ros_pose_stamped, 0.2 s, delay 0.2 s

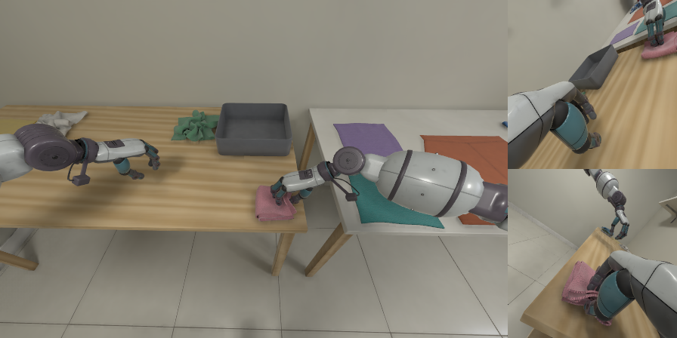R 577 -110 807, 2 25 -97, 3 97 25, 20, tips 21 35 153, 29 75 155, 6 77 155. L 637 363 906, 17 0 -98, -75 64 -14, 31, tips 22 -33 153, 30 -84 154, 6 -84 154. Base. Head 0 49. Camera 212 0 1394, 66 0 -75, 0 -100 0
right_pose: {position: {x: 0.5771, y: -0.1102, z: 0.8069}, orientation: {x: 0.014, y: 0.992, z: 0.126, w: 0.006}}
right_gripper: {position: 0.0204}
right_thumb: {thumb_x: 0.0211, thumb_y: 0.0353, thumb_z: 0.1534}
right_index: {index_x: 0.0294, index_y: 0.0753, index_z: 0.1549}
right_middle: {middle_x: 0.0058, middle_y: 0.0767, middle_z: 0.1548}
left_pose: {position: {x: 0.6371, y: 0.3635, z: 0.9060}, orientation: {x: -0.421, y: 0.903, z: -0.038, w: 0.079}}
left_gripper: {position: 0.0306}
left_thumb: {thumb_x: 0.0215, thumb_y: -0.0327, thumb_z: 0.1531}
left_index: {index_x: 0.0299, index_y: -0.0837, index_z: 0.1541}
left_middle: {middle_x: 0.0056, middle_y: -0.0835, middle_z: 0.1541}
base: {forward: 0.0000, left: 0.0000, turn_left: 0.000}
head: {pan: -0.001, tilt: 0.851}

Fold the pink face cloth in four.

right_pose: {position: {x: 0.5770, y: -0.1071, z: 0.8016}, orientation: {x: 0.014, y: 0.990, z: 0.138, w: 0.007}}
right_gripper: {position: 0.0000}
right_thumb: {thumb_x: 0.0214, thumb_y: 0.0432, thumb_z: 0.1531}
right_index: {index_x: 0.0294, index_y: 0.0662, index_z: 0.1547}
right_middle: {middle_x: 0.0057, middle_y: 0.0682, middle_z: 0.1546}
left_pose: {position: {x: 0.6376, y: 0.3635, z: 0.9056}, orientation: {x: -0.421, y: 0.903, z: -0.038, w: 0.079}}
left_gripper: {position: 0.0310}
left_thumb: {thumb_x: 0.0216, thumb_y: -0.0322, thumb_z: 0.1528}
left_index: {index_x: 0.0302, index_y: -0.0846, index_z: 0.1538}
left_middle: {middle_x: 0.0059, middle_y: -0.0835, middle_z: 0.1543}
base: {forward: -0.0001, left: 0.0000, turn_left: 0.000}
